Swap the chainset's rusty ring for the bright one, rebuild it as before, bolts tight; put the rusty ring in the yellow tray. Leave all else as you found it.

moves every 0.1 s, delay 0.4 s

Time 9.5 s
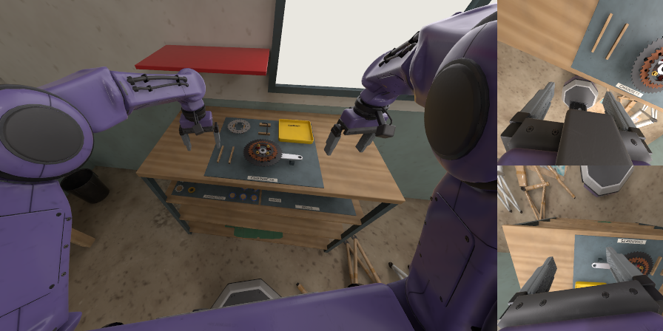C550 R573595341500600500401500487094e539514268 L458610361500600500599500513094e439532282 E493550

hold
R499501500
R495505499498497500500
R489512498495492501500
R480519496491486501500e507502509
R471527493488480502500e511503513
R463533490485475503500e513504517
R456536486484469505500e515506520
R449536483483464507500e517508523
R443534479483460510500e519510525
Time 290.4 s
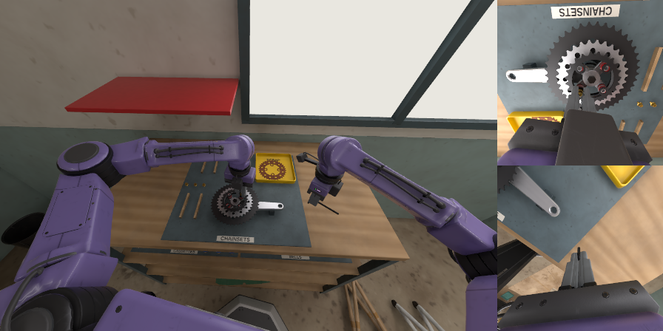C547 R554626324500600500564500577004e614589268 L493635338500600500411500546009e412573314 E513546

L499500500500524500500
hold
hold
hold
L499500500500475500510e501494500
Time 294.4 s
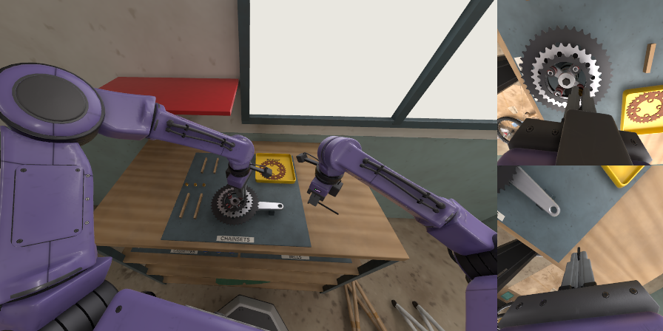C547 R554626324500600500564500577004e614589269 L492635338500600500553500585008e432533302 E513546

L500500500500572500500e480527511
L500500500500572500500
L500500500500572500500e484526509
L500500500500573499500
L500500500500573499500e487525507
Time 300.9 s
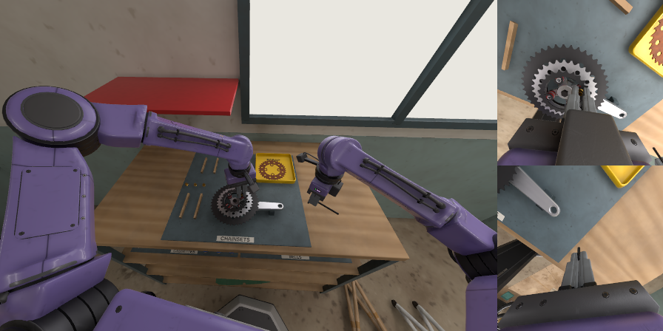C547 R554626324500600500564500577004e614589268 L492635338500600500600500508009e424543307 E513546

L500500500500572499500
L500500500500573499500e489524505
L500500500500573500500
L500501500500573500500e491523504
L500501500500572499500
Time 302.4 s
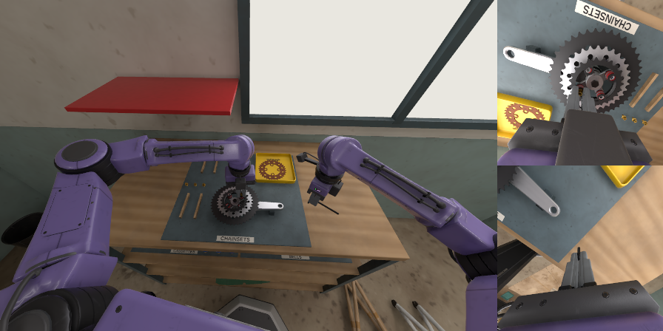C547 R554626324500600500564500577004e614589268 L493635338500600500401500515009e412572314 E513546

L499500500500569499500
L499500500500548500500
L499500500500524500500
hold
hold
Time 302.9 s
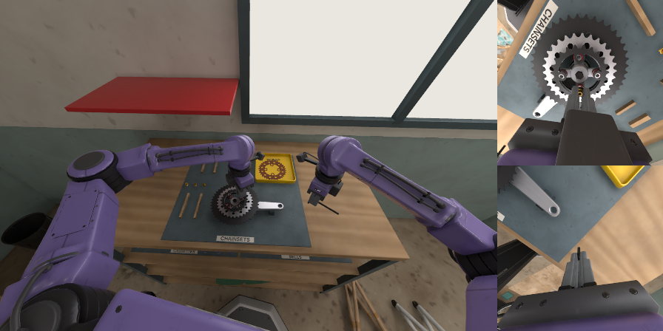C547 R554626324500600500564500577004e614589269 L492635338500600499470501595009e412580314 E513546

hold
L499500500500474500510e500497500
L499500500500449500507
L499500500500432501500e501484500
L499500500500428501500
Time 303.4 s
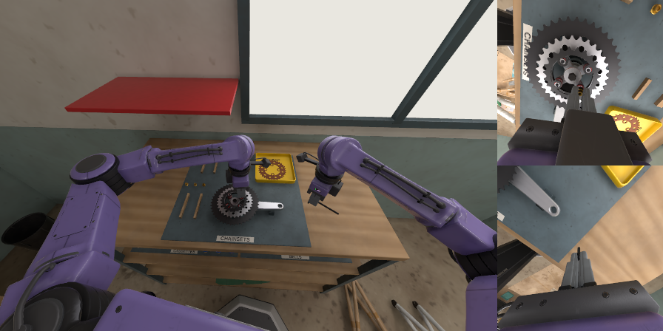C547 R554626324500600500564500577004e614589269 L492635338501600499491501600009e412581314 E513546

L499500500500426501500e503482500
L500500500500426500500
L500500499500427500500e502483499
L500500499500428500500
L500500500499427500500e504483499
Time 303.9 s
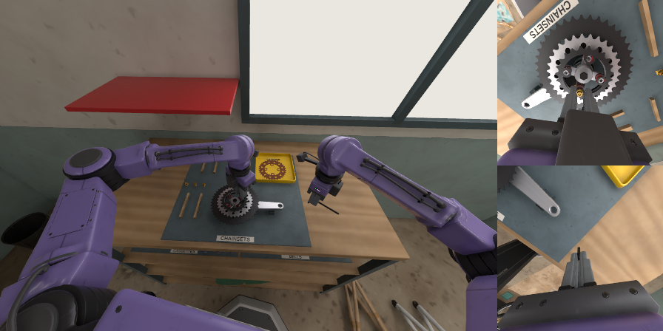C547 R554626324500600500564500577004e614589269 L492635338500600500415500553016e412574314 E513546

L500500500499427500500
L500500500500427500500e504482498
L500499500500428500500
L500499500500428500500e506481497
L500499500499428500500
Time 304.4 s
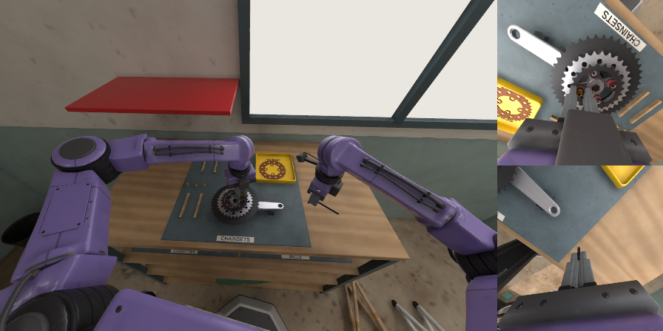C547 R554626324500600500564500577004e614589269 L492636338500600499416500446016e413567313 E513546

L500500500499427500500e508481497
L500500500499427500500
L500500500500428501500e509479495
L500499499500428501500
L500499499500428500500e512479494
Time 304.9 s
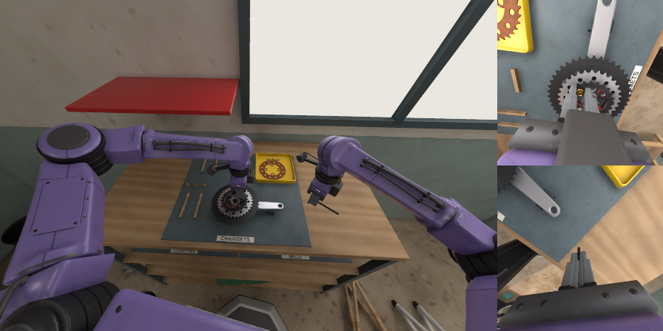C547 R554626324500600500564500577004e614589269 L492635338501600500512500401016e416557312 E513546

L500499500500427500500
L500500500500428500500e514477492
L500500500500428500500
L500500500500428500500e517477490
L500499500500427500500
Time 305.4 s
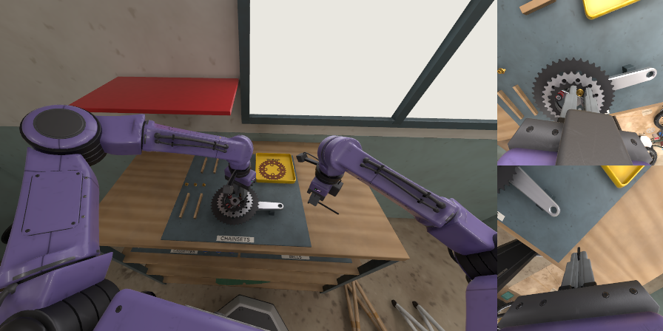C547 R554626324500600500564500577004e614589269 L492635338500600500595500468016e421547309 E513546

L500499500500427500500e521477488
L500499500500432500500
L500500500500453500500
L500500500500476500484
L500500500500494500500
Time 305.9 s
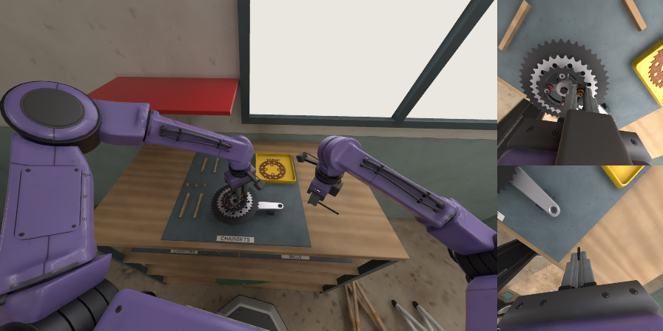C547 R554626324500600500564500577004e614589269 L492635338500600500570500571016e430536304 E513546

L500500500500505500500
L500500500500526500500e488510506
L500500500500548500500
L500500500500564499500e475523513
L500500500500571499500
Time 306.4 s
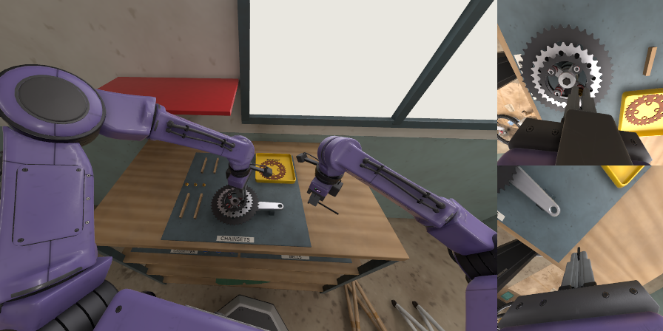C547 R554626324500600500564500577004e614589269 L493635338500600500536500593009e434532302 E513546

L500500500500572499500e477527513
L500500500500572500500
L500500500500572500500e482528511
L500500500500573500500
L500500500500573499500e485526508
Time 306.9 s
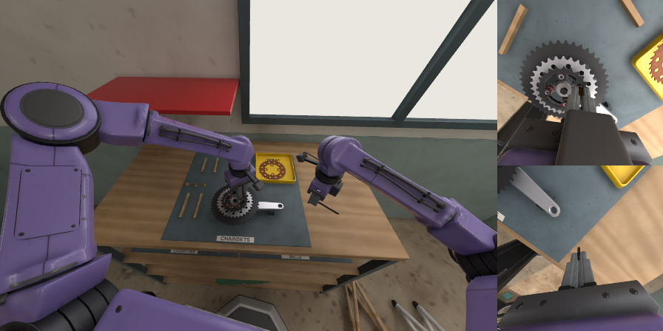C547 R554626324500600500564500577004e614589268 L493635338500600500596500528009e425541306 E513546

L500500500500573499500
L500500500500572499500e489524506
L500500500500572500500
L500500500500572500500e491524505
L500500500500573500500
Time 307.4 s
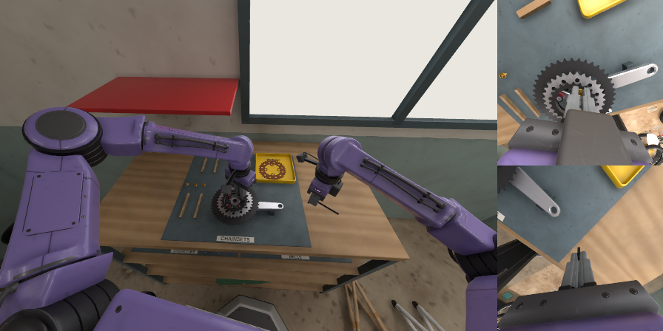C547 R554626324500600500564500577004e614589269 L492635338500600500567500426009e418552310 E513546

L500500500500573500500e493523504
L500500500500573499500
L500500500500572499500
L500500500500572499500e495520502
L500500500501573499500
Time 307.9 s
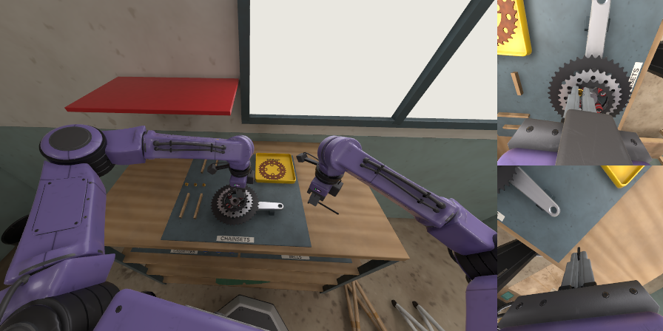C547 R554626324500600500564500577004e614589268 L492635338500600499462499407009e415562312 E513546

L500500500501573499500e497522502
L500500500501573499500
L500500500500572500500
L500500500500572500500e499519501
L500500500500573500500
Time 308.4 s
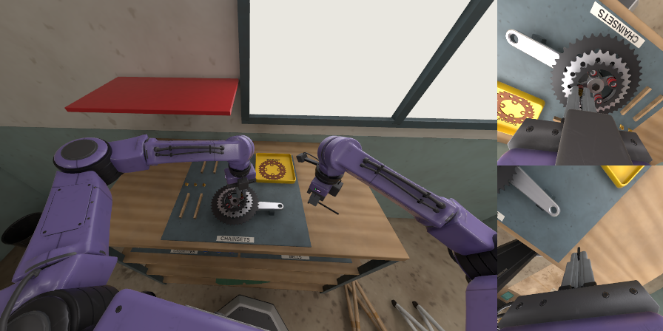C547 R554626324500600500564500577004e614589268 L492636338500600499400500494009e413571313 E513546

L500500500500573499500
L500500500500569499500e498518499
L499500500500548499500
hold
hold
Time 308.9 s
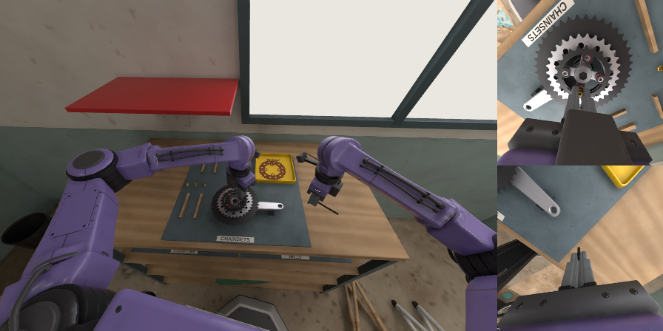C547 R554626324500600500564500577004e614589268 L493636338500600499452500588009e412579314 E513546

hold
hold
L499500500500500500510
L499500500500500500507
hold
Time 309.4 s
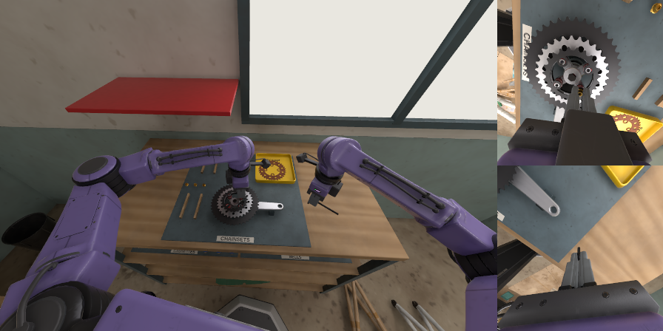C547 R554627324500600500564500577004e614589269 L492636338501600499492501600009e412583314 E513546

hold
L501497500500498501500
L500493500500494501500
L497489502500482500500
L491489504500463500500
L484492507500447500500e487486494
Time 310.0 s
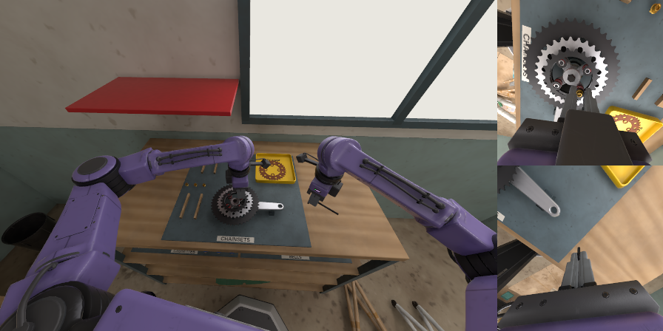C547 R554626324500600500564500577004e614589268 L492636338501600499492501600016e412583314 E513546

L479495511500439500500e484488492
L474498514500437500505e484488491
L471499516500437501500e483488490
L468501517500437501500e483488489
L466503517500437500500e482491488
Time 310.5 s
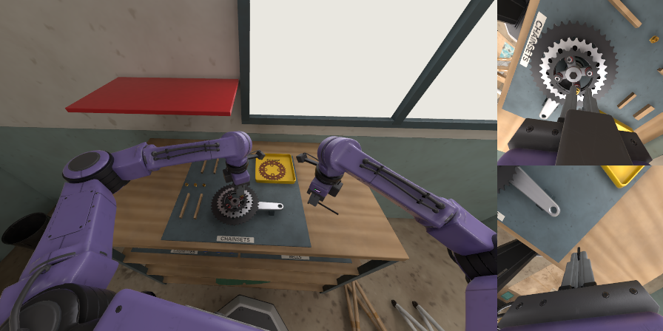C547 R554627324500600500564500577004e614589269 L489632340500600500447501585016e408577312 E513546

L465507518500436500500e482495488
L464511519500436500500e484498489
L464514519500437500500e485498489
L465515518500437500500e488500491
L467515517500437501500e488501491
